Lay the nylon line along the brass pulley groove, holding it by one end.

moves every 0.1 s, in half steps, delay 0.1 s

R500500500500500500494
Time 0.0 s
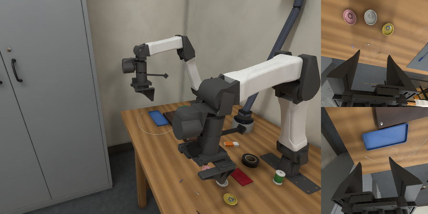C525 R483600490502600500537499407075 L537602354501600501538501407075

R494502504500494500500 L506496486498500502500
R486506508500486500492 L515490466494500506500
R474514516500474500500 L525484438490500512500
R462522521500464502490 L538478411484500516500
R450530525500456502500 L544468393480502520500
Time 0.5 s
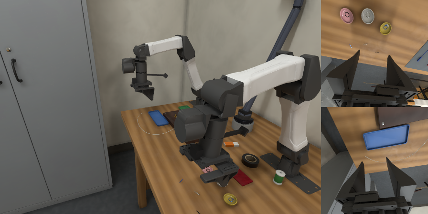C525 R482601491502600500542499409051 L539602350500600501539501408075

R446538527500450502491 L546460385478504524500
R444540525500444504500 L544458387476508524500
R446542523498442504491 L544460393476508522500
R450542521498440506500 L538466407478510520500
R454546519498440506493 L529472420480510516500
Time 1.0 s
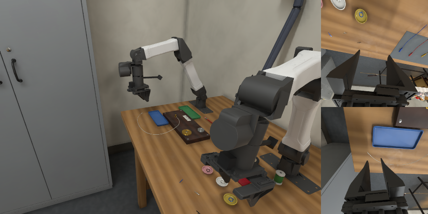C525 R475606495502600500564499424033 L548597331488599490541496409075

R464554515500442504500 L521480442484510512500
R476564514502446500500
R484574510502456500500
R486582506
R488576504
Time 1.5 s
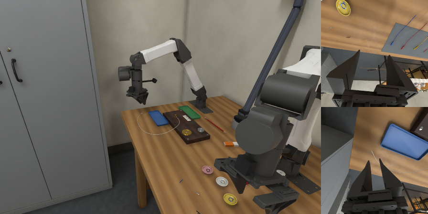C525 R471613497500600499584499445026 L551595322483597484539492408075

hold
L502492498
hold
hold
R496530504
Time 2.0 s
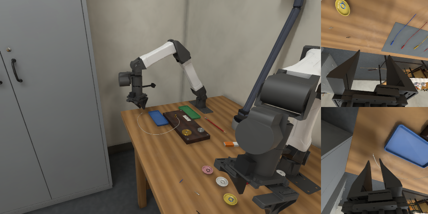C525 R470620497499600499586500450026 L550594322483597484538491408075

R494550506502498498497
R496566508
R498574508
R498566508
R496550506
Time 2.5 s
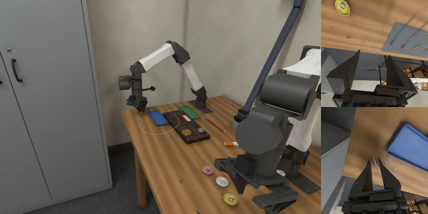C525 R470626497500600499587500450023 L551594322483597484538491408075

R494534506 L502492498
R500500500500500500500 L500500500500500500500
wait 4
R500502502500500500477
R500504502
hold
hold
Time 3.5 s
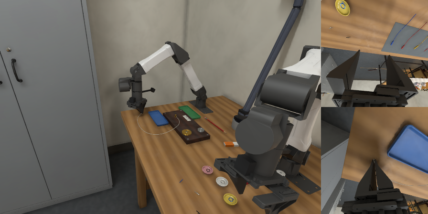C525 R470627497499600499587500450003 L550595322483597484538491408075

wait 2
R502478500
R502450498500500500500
R504408492498498508500
R502366482494498518500
R508334472487496532500
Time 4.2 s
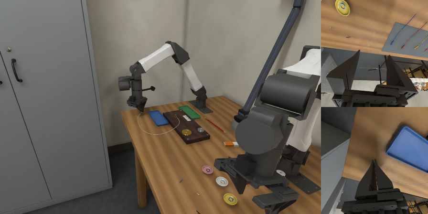C525 R470623497500600500587500451003 L550595322483597484538491408075

R517316460481494542500
R525316448479494548500
R529328442477494550500
R531344435477496548500
R531358431477494548500
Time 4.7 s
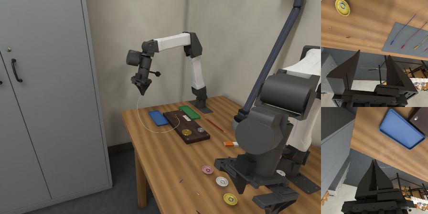C525 R473593489475596488587517454003 L550595322483597484538491408075

R531366425477488544500
R527370420477478544500
R526370410477470542500
R526372402477466540500
R528374390477462540500
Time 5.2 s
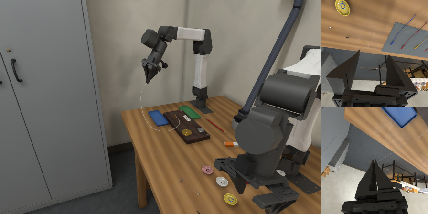C525 R480572475457586472587531462003 L550595322483597484538491408075

R532374383479462538500
R536376377479462538500
R540378371479462538500
R542396365481462536500
R540418361485462534500
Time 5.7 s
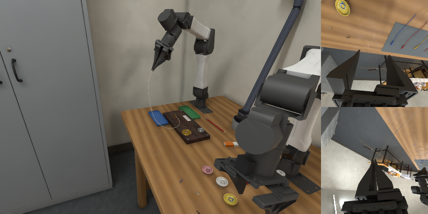C525 R488550452450570449586546478003 L550595322483597484538491408075

R542436357487462534500
R542442355485462534500
R542448357483462536500
R542454361479460538500
R552466365481458538500
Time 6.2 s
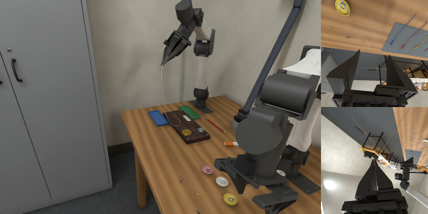C525 R498540427455557431581559495003 L550595322483597484538491408075

R566478367485456536500
R590498376489454532500
R608512386493454530500
R622524396496456528500
R630526402496458526500
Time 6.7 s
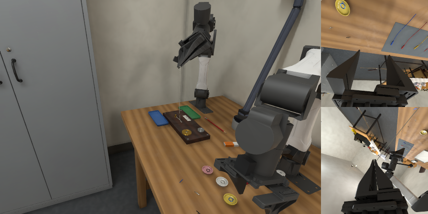C525 R516539405469545416568572514003 L550595322483597484538491408075

R634522408494460526500
R631522414492462526500
R630534412492460526500
R626550412496460528500
R620570410502462528500
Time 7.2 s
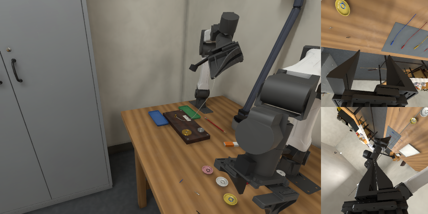C525 R540542393485540410554580526003 L550595322483597484538491408075

R612584412507464530500
R601604416511466530500
R591620422513470530500
R581632427514470528500
R575640429514472528500
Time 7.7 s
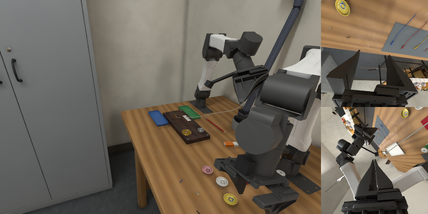C525 R559558379498545411535584542003 L550595322483597484538491408075

R567642431514472526500
R561644433514472526500
R553650437514474522500
R547652441514476520500
R541648447514478516500
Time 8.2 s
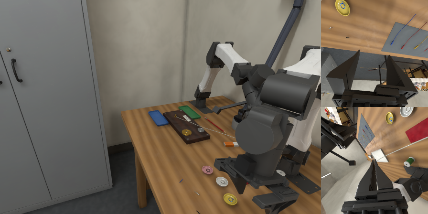C525 R569585369503556417517581556003 L550595322483597484538491408075

R537638453512480512500
R533614459508482510500
R529584462502486506500
R525544468496488504500
hold
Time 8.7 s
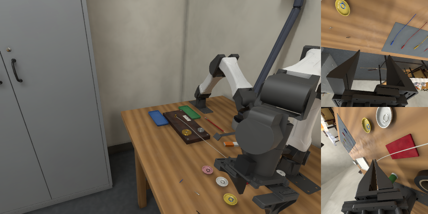C525 R572611365504567426506574567003 L550595322483597484538491408075

R522492474490492500500
hold
hold
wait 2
R520506476494494498500
R522520472
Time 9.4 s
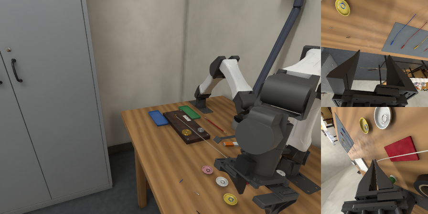C525 R572613364504567426505574567003 L550595322483597484538491408075

R522536472496494500500
R518544472
R503532464492496498500
R483512456486500498500
R463492445482504496500
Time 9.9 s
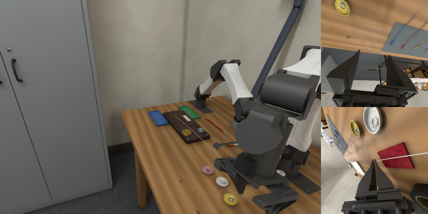C525 R571621364503570429505571570003 L550595322483597484538491408075

R445478437478506496500
R423460431472510498500
R407448430468512497500
R393442434466514499500
R379440438466516499500
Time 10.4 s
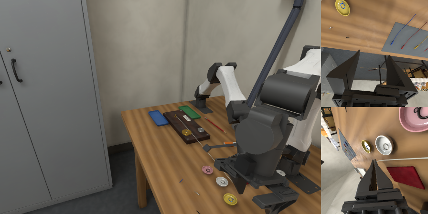C525 R557619358497566425511575565003 L550595322483597484538491408075

R367448446468518501500
R357456454470518501500
R353466467472520504500
R352472479474520504500
R356474494476520504500
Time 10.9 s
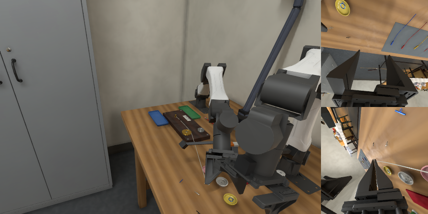C525 R531613355484557419519582554003 L550595322483597484538491408075

R358474504478520504500
R360476514482520504500
R360476524484520504500
R359476536488522502500
R359472546490524498500
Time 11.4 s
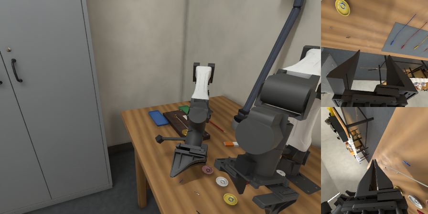C525 R504611360470553420526585546003 L550595322483597484538491408075

R361464558492524496500
R365458570492526494500
R373450586494528492500
R380438600494530490500
R388426610496532488500
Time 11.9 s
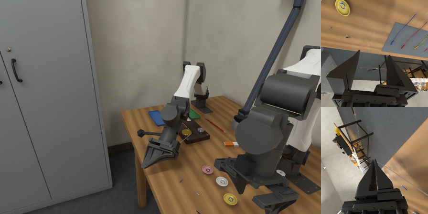C525 R480615374460558429538581545003 L550595322483597484538491408075

R396426618498532486500
R406440626502532484500
R412460635506534482500
R420472643508536480500
R429478651510540476500
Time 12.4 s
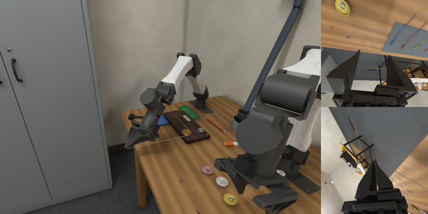C525 R463610395454565440554574540003 L550595322483597484538491408075

R443476655510542472500
R457472659509544470500
R469468658509544470500
R479470656511544468500
R489476650511544466500
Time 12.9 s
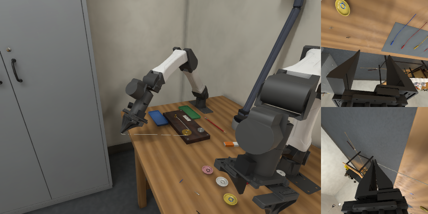C525 R454610422455578457574559530003 L550595322483597484538491408075

R496480642513544466500
R506478640513546466500
R516470636511546468500
R526466630511546468500
R534462629509546468500
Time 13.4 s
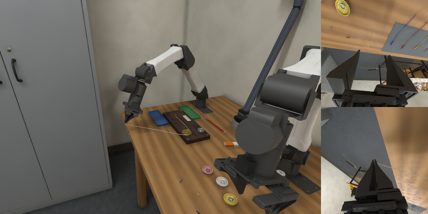C525 R455613447466591476591538515003 L550595322483597484538491408075

R542466629509546470500
R550470629509548470500
R558474629508548472500
R566486631511550470500
R576496631513548470500
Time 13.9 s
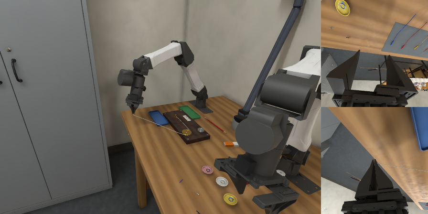C525 R463611468481597489598518492003 L550595322483597484538491408075

R584502627512548472500
R596502616512544476500
R602500600510542480500
R599502562506532488500
R592510524504524494500
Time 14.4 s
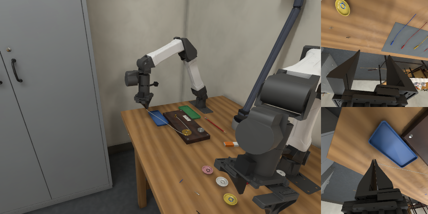C525 R480615488499600499595501468003 L550595322483597484538491408075

R576524489
R559536467500512504500
R537544463
R517548470
R500546482
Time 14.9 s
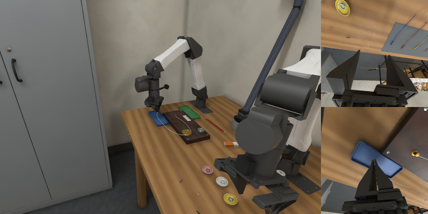C525 R494621487504600502593497462003 L550595322483597484538491408075

R494544488
R494536490
hold
hold
hold
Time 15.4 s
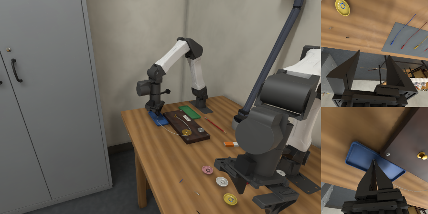C525 R494626486500600499592500460003 L550595322483597484538491408075

R502514500502500500500
hold
R504512502504500498523
hold
hold
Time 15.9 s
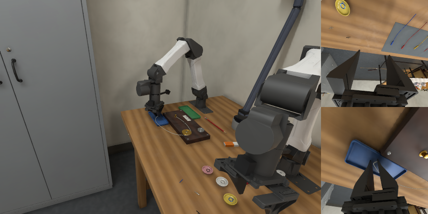C525 R493626485499600499592500460025 L550595322483597484538491408075

hold
R506508502
R506496500
R506478500
R504452500
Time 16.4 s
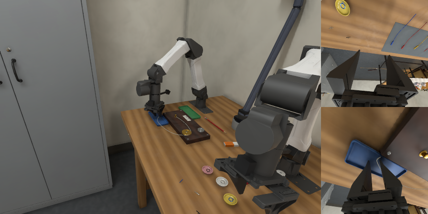C525 R493626485499600499592500460026 L550595322483597484538491408075

R498424500
R492402506
R490390518
R489388538
R487394552
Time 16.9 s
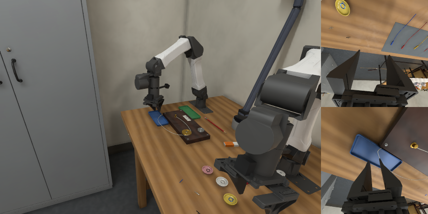C525 R492615485500600499592500460026 L550595322483597484538491408075

R487412560
R491430556
R497452540
hold
hold
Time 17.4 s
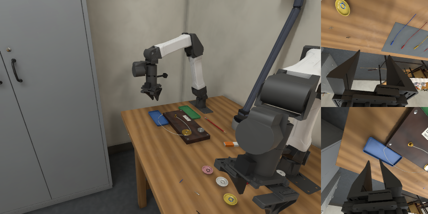C525 R489603493501600500591499458026 L550595322483597484538491408075

hold
hold
R494482504498498506500
hold
hold
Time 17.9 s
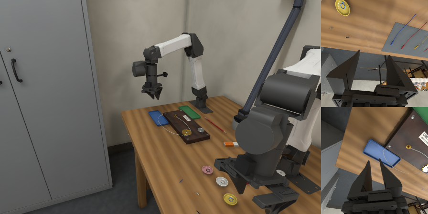C525 R490603494503600501591498460026 L550595322483597484538491408075

hold
hold
hold
hold
hold
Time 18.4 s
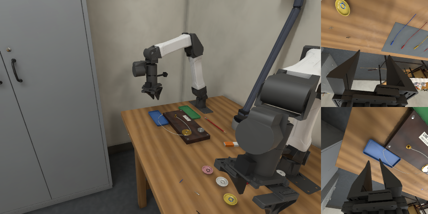C525 R490603494503600501592498460026 L550595322483597484538491408075

done
